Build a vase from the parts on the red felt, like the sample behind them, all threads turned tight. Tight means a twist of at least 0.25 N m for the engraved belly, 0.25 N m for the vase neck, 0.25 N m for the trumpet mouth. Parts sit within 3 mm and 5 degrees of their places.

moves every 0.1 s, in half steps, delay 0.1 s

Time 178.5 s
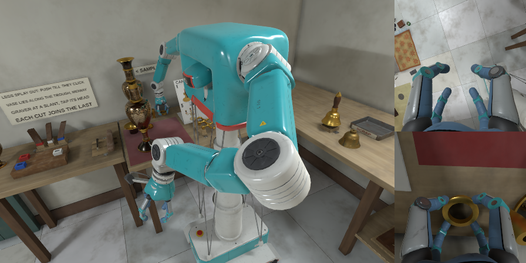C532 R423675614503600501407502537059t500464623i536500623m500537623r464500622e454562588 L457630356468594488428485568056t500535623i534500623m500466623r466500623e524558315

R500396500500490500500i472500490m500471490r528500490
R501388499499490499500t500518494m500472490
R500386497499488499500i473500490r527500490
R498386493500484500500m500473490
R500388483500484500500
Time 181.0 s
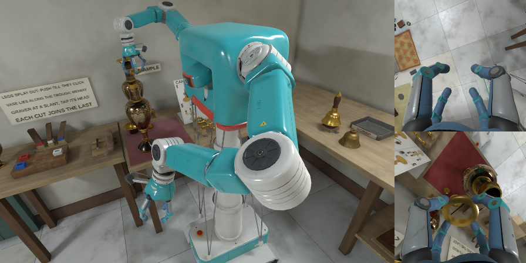C532 R415573530502600502408503461059t500464622i537500623m500537623r464500622e456518587 L457630356468594488428485568056t500535623i534500623m500466623r466500623e524558315

R496516429500492500500
R499530455500494500500
R501530482500496500500
R503522497
R503510500499498499500
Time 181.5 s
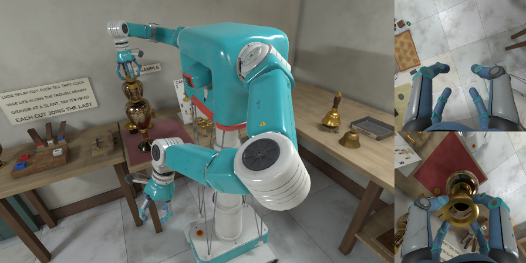C532 R413576514501600503411502455059t500464622i537500623m500537623r464500622e438537579 L457630356468594488428485568056t500535623i534500623m500466623r466500623e524558315

R500502500
R500498500
hold
hold
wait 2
R500500500
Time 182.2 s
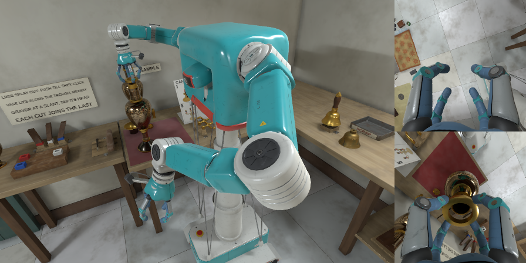C532 R413578514502600502411503454059t500464622i537500623m500537623r464500622e438537579 L457630356468594488428485568056t500535623i534500623m500466623r466500623e524558315

R500506500
R500508500
R500508500
R501510499
R503510500
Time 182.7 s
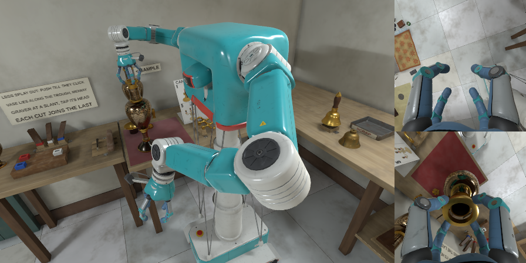C532 R412580514502600502411503454059t500464622i537500623m500537623r464500622e438538579 L457630356468594488428485568056t500535623i534500623m500466623r466500623e524558315

R501508501
R501508501
R501508501
R503508500
R503510500
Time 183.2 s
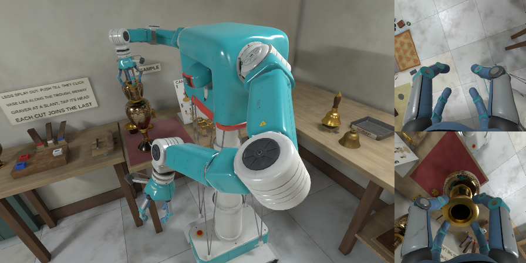C532 R412583514502600502411503454059t500464622i537500623m500537623r464500622e438539580 L457630356468594488428485568056t500535623i534500623m500466623r466500623e524558315

R501510501
R501510501
R503508500
R503504500
hold
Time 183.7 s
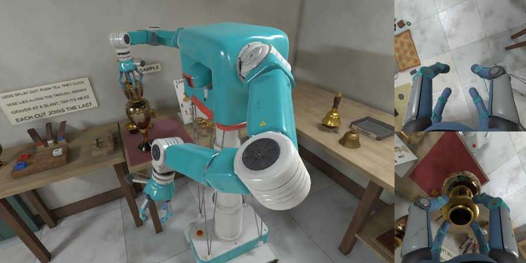C532 R413586514502600502411502454059t500464622i537500623m500537623r464500622e439541580 L457630356468594488428485568056t500535623i534500623m500466623r466500623e524558315

hold
R501498501t500511497i483500495m500482495r518500495
R501494501t500502500i497500500m500497500r503500500
Rt500499500i501500500m500501500r499500500
R501494499t500498500i502500500m500502500r498500500
R501492499t500497500i503500500m500503500r497500500
R501488501t500494500i506500500m500505500r494500500
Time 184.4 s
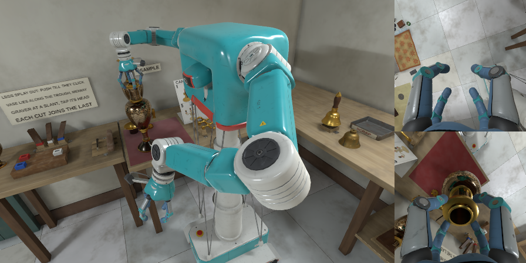C532 R413586514502600502411503454065t500461623i539500623m500539623r461500623e438541580 L457630356468594488428485568056t500535623i534500623m500466623r466500623e524558315

R501484501t500486500i514500500m500514500r485500500
R501478501t500479500i521500500m500521500r479500500
R499468501t500474500i526500500m500526500r474500500
R493460504500498503500t500481501i522500500m500522500r478500500
R472452515500492508500
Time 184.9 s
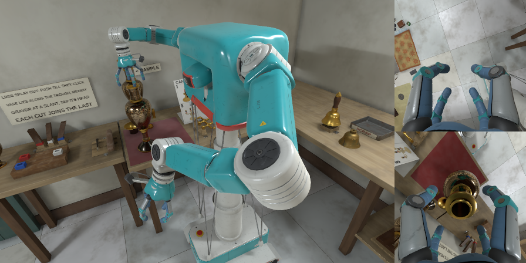C532 R412580514502600502411502454115t500435624i564500624m500564624r436500624e438539579 L457630356468594488428485568056t500535623i534500623m500466623r466500623e524558315

R451452528499488516500t500495499
R434466537499486524500t500498499
R430486541502484530500
R433506547505484532500t500499500
R436520552506482531500
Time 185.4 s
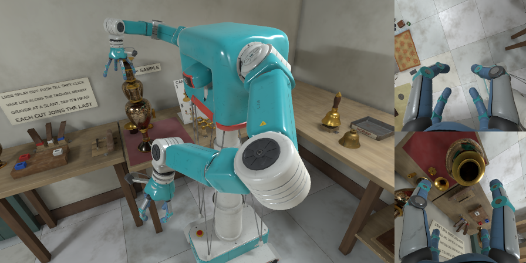C532 R396573522482598501419486443126t500428623i573500623m500573623r427500623e442533582 L457630356468594488428485568056t500535623i534500623m500466623r466500623e524558315

R446538562512478522500
R456556569514476514500
R470568571516476507500
R480574570516474501500
R490580565516474498500
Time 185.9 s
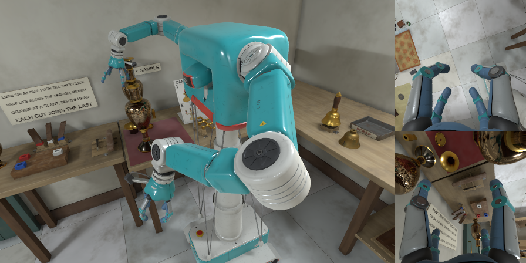C532 R384587540467594506435482426126t500427623i573500623m500573623r427500623e452529587 L457630356468594488428485568056t500535623i534500623m500466623r466500623e524558315

R494584561516474498500
R495590554514474497500
R497594544513476495500
R496598535510476493500
R498600528507476487500
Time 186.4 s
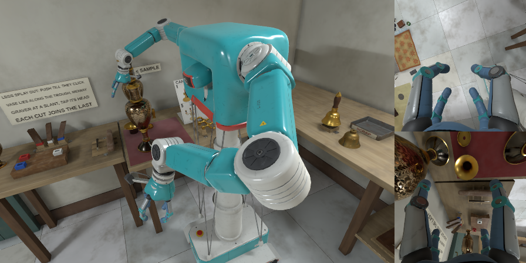C532 R382612554468594510455494411126t500427623i573500623m500573623r427500623e454534589 L457630356468594488428485568056t500535623i534500623m500466623r466500623e524558315

R499596521502478480500
R497592514498480473500
R497588509494482469500
R499584504492484470500
R500578503492486476500
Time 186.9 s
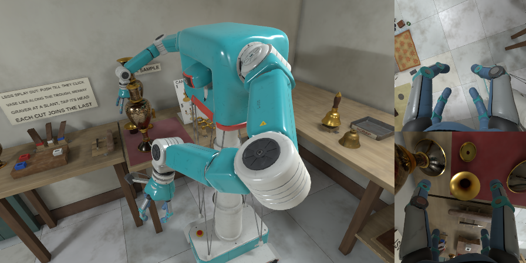C532 R381638559488599504473501404126t500427623i573500623m500573623r427500623e448554586 L457630356468594488428485568056t500535623i534500623m500466623r466500623e524558315

R501572501495488482500
R501552501497492489500
R501536501498494496500
R500516500
R501504499
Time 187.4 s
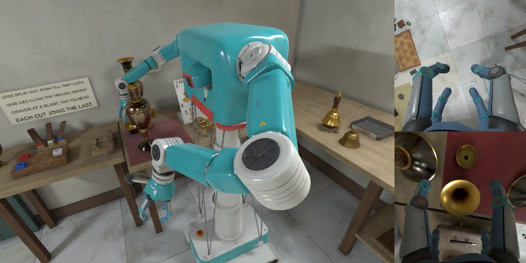C532 R381653559500600500481500402126t500427623i573500623m500573623r427500623e443567579 L457630356468594488428485568056t500535623i534500623m500466623r466500623e524558315

R501498501
hold
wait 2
R499510499
R496528499
R496546499
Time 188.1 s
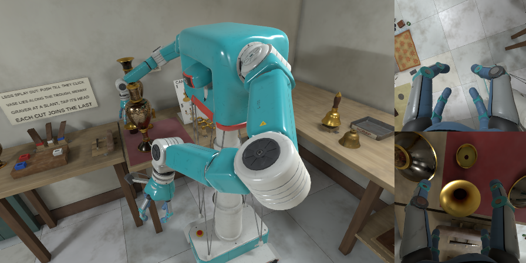C532 R381654559500600500481500402126t500427623i573500623m500573623r427500623e443568578 L457630356468594488428485568056t500535623i534500623m500466623r466500623e524558315

R496558499
R499560499
R500554500500500500500
R501540501
R503526500
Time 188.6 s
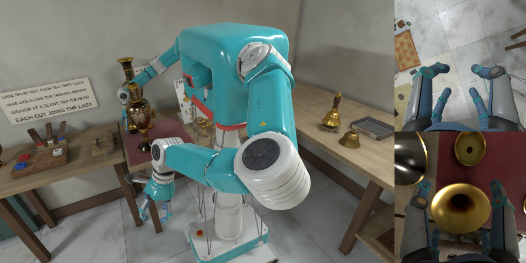C532 R380669558500600500481500402126t500427623i573500623m500573623r427500623e441578570 L457630356468594488428485568056t500535623i534500623m500466623r466500623e524558315

R501512501
hold
hold
hold
Rt500508500i491500500m500491500r509500500
Rt500512500i488500500m500488500r513500500
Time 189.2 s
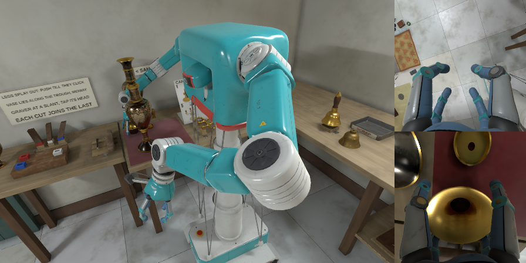C532 R380673558500600500481500402126t500427623i573500624m500573624r427500623e441581568 L457630356468594488428485568056t500535623i534500623m500466623r466500623e524558315

Rt500511499
Rt500509500i491500499m500491499r509500499
Rt500506500i490500499m500490499r510500499
Rt500505500i489500499m500489499r511500499
Rt500505500i489500500m500489500r511500500
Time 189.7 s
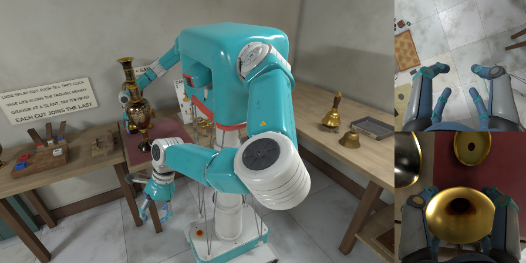C532 R380673559500600500481500402099t500443623i555500623m500555623r445500623e441581568 L457630356468594488428485568056t500535623i534500623m500466623r466500623e524558315

Rt500501501i491500501m500491501r509500501
Rt500518501i471500497m500470497r530500497
Rt500535496i453500486m500452486r548500486
R501488499t500541493i449500482m500449482r551500482
R501470496i452499484m500452484r548499484
R500446492500494503500t500535495i455499487m500454486r545499486
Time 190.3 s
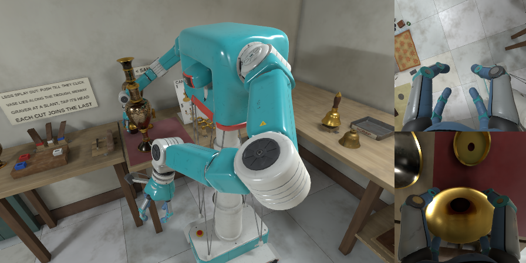C532 R380673558500600500481500402088t500446623i546500620m500547621r454500621e441580568 L457630356468594488428485568056t500535623i534500623m500466623r466500623e524558315

R503422486502482507500i456499488r544499487e508444544
R502404480507468515500t500534496i457498489m500456488r543498488
R505396474512456525500t500533496i460498490m500458490r541498490
R508392469518446531500t500531497i461498492m500460491r538498491
R508390466520440531500t500530498i463497493m500462493r537497493
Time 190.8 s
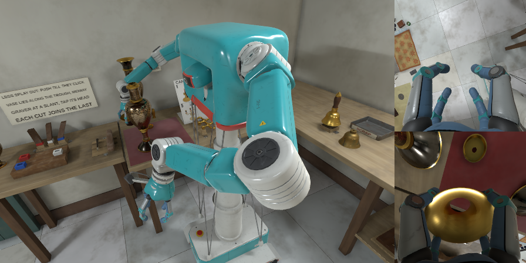C532 R380652554488599504503504400089t500445623i546500620m500547621r454500620e444565580 L457630356468594488428485568056t500535623i534500623m500466623r466500623e524558315

R508392463522434524500t500529498i464497493r536497493
R508394463521430512500t500528498i463497493m500463493r536497493
R505394466523428502500i463496493m500462492r537496493
R504396467523428497500t500529498i463496492r537496492
R506398467523428494500i462496492m500461491r538496492
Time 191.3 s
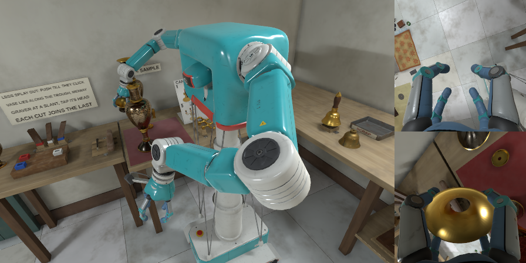C532 R382624545467594508557527423090t500445623i547500621m500548621r453500621e448545587 L457630356468594488428485568056t500535623i534500623m500466623r466500623e524558315

R508400469523428494500t500530498i461495492m500460491r539495492
R505398469524428495500i461495491r539495491
R506398467524428495500i461495491r539495491
R512400467523428494500i461495491r539495491
R520402464521426495500i461495491r539495491
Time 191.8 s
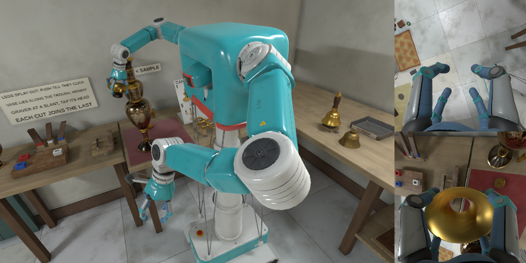C532 R383597537467594506592534483090t500445623i547500621m500548621r453500621e448531586 L457630356468594488428485568056t500535623i534500623m500466623r466500623e524558315

R533404460518428490500i461495491m500461491r539495491
R547412454515432478500i461494491r539494491
R560424449512434467500i461494491r539494491
R571442446508438463500i461494491m500461492r539494491
R575462450505448466500i461494491r539494491
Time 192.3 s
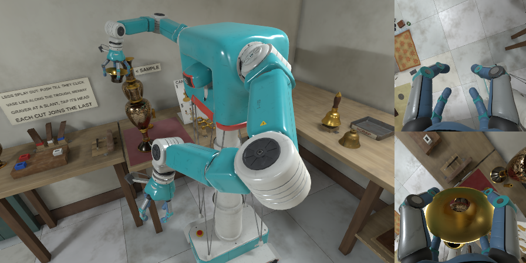C532 R393574525479598501586518548090t500445623i547500621m500548621r453500621e446526584 L457630356468594488428485568056t500535623i534500623m500466623r466500623e524558315

R574478460502460474500i461494491m500462492r539494491
R562488470500470483500i461494491r539494491
R543494481500482492500i461494491r539494491
R525498488501492496500i461493491r539493491
R513498493i461493491r539493491
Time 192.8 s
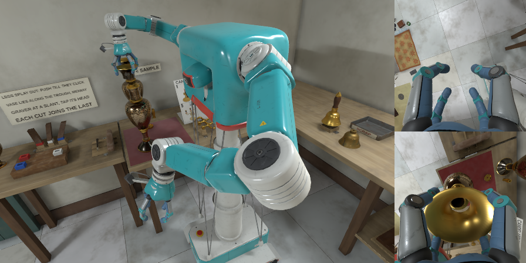C532 R411568515499600500566500575090t500445623i547500621m500548621r453500621e441528580 L457630356468594488428485568056t500535623i534500623m500466623r466500623e524558315

R506498497500498500500i461493491r539493491
Ri461493491m500463493r539493491
Ri461493491r539493491
Ri461493491r539493491
Ri461492491r539492491
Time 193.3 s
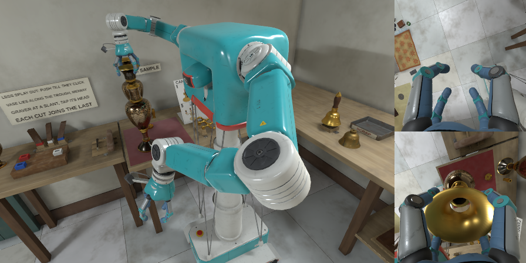C532 R412568514500600500564500576090t500445623i547500621m500548621r453500621e440528580 L457630356468594488428485568056t500535623i534500623m500466623r466500623e524558315

R500500500i461492491r539492491
R501504501i461492491m500464493r539492491
R501506501t500529497i461492491r539492491
R501508501501500499500i461492491r539492491
R501508499i461492491r539492491
R501508499i461492491m500464494r539492491
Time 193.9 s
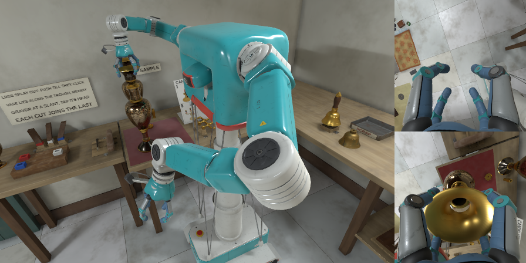C532 R412570514500600501564499576090t500445622i547500621m500548621r453500621e440529580 L457630356468594488428485568056t500535623i534500623m500466623r466500623e524558315

R500508500i461491491m500465494r539491491
R501508501t500528498i461491491r538491491
R501508501501500499500i462491491r538491491
R501508501i462491491m500465494r538491491
R500510500i462491492m500466495r538491492
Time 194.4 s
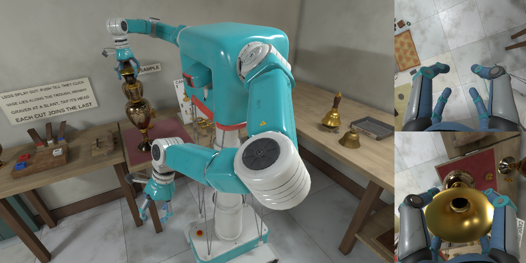C532 R412573514501600501564498576090t500445622i547500621m500548621r454500621e439530580 L457630356468594488428485568056t500535623i534500623m500466623r466500623e524558315

R503510500i463491492r537491492
R503508500t500527498i463491492r537491492
R501506501i463490492r537490492
R501504501t500528498i463490492r538490492
Ri462490492r538490491
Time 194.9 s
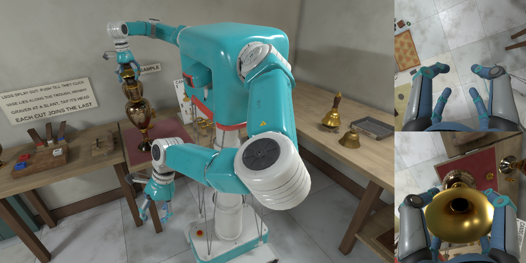C532 R412576514502600502564498576090t500445622i547500621m500549622r453500621e439531580 L457630356468594488428485568056t500535623i534500623m500466623r466500623e524558315

R500498503i462490492r538490491
Ri462490492r538490491
Ri462490492r538490492
Ri462490492m500466495r538490492
Ri462490492r538490492
Ri462490492r538490492
R500498503499512501500i462489492m500467495r538490492
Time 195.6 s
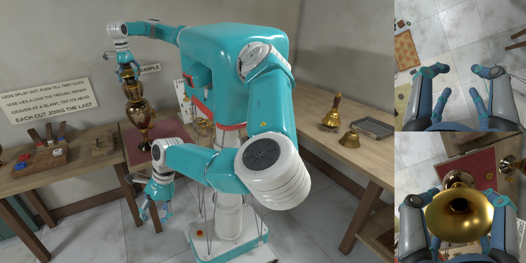C532 R412576514502600502564497576090t500445622i547500621m500549622r453500621e439531579 L457630356468594488428485568056t500535623i534500623m500466623r466500623e524558315

R500500503499538501500i462489492r538489492
R502500504497568503500i462489492r538489492
R502500504497592503500i462489492r538489492
R502500504499606501500i462489492r538489492
R503500503499612501500i462489492r538489492
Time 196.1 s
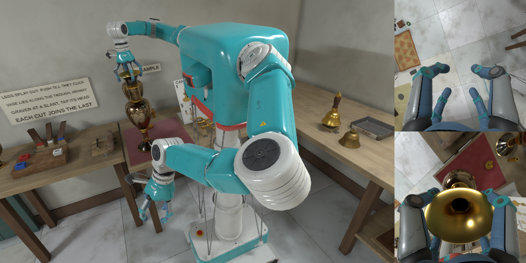C532 R412576514502600501591498541090t500445622i547500621m500549622r453500621e440531580 L457630356468594488428485568056t500535623i534500623m500466623r466500623e524558315

R503500503499614501500i462489492r538489492
R504500504500612503500i462489492r538489492
R504500504500612503500i462489492m500468496r538489492
R503500503500612503500i462488492r538489492
R504500501500614503500i462488492r538488492
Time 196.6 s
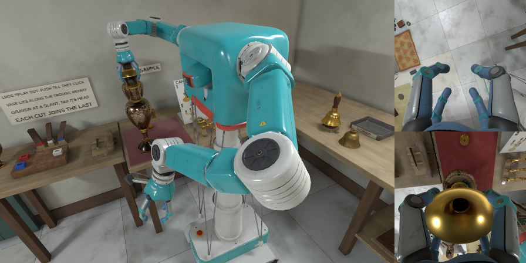C532 R412576514502600499582497443090t500445622i547500621m500549622r453500621e441529581 L457630356468594488428485568056t500535623i534500623m500466623r466500623e524558315

R504500501500614503500i462488492r538488492
R504500501500612503500i462488491m500468495r538488491e506486500
R504500501501614501500i462488491r538488491
R506500500501612501500i462488491r538488491
R506500500501612501500i462488492r538488492
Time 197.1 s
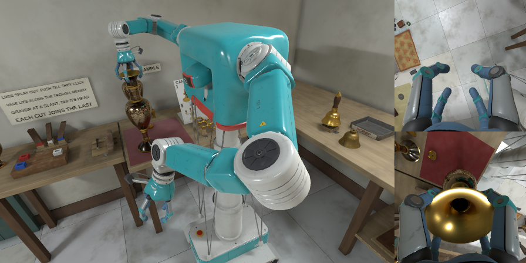C532 R412576514500600498492498400091t500445622i546500621m500549622r453500621e442527581 L457630356468594488428485568056t500535623i534500623m500466623r466500623e524558315

R504500498501612501500i462488492r538488492
R504500498501612501500i462488492m500469496r538488492
R503500500500612500500i463488492r538488491
R501500499500612500500i463488492r538487491
R501500499500612500500i463488492r538487491
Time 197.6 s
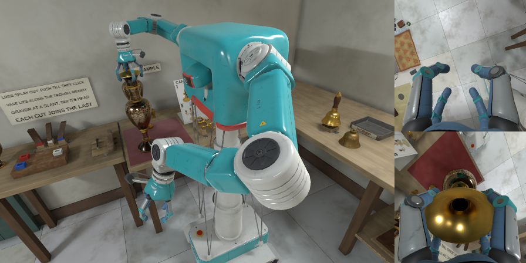C532 R412576514498600499410498456091t500445622i546500621m500549622r453500621e442526581 L457630356468594488428485568056t500535623i534500623m500466623r466500623e524558315

R501500499500612500500t500527498i463488492r538487492
R501500499500610500500i463488492r538487492
R501500499500610500500i463488492r538487492
R500500500499612499500i463488493r538487492
R500500500499612499500i463488493r538487492
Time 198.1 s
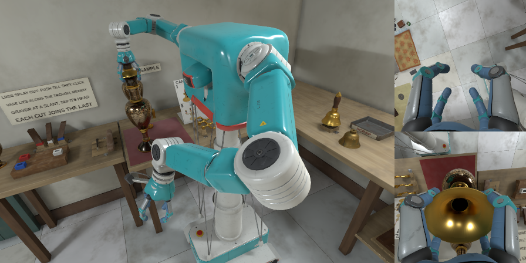C532 R412576514498600501416498555090t500445622i547500621m500549622r454500621e441526580 L457630356468594488428485568056t500535623i534500623m500466623r466500623e524558315

R500500500499612499500i463488493r537487492e500492500
R499500501497610500500i462488492r538487492
R499498501499590501500i461488492r538487492
R499492501500548500500i461488491r538487491
R500488500t500528498i461488492r538487492
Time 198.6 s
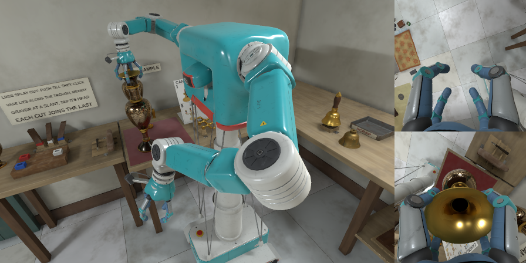C532 R412577514500600502499498600091t500445622i547500621m500549622r454500621e440525579 L457630356468594488428485568056t500535623i534500623m500466623r466500623e524558315

Ri462488492r538487492
Ri462488492r538487492
Ri462488492r538487492
R501490501i462488492r538487492
R503496500500500500500i462488492r538487492
Ri462488492r538487492
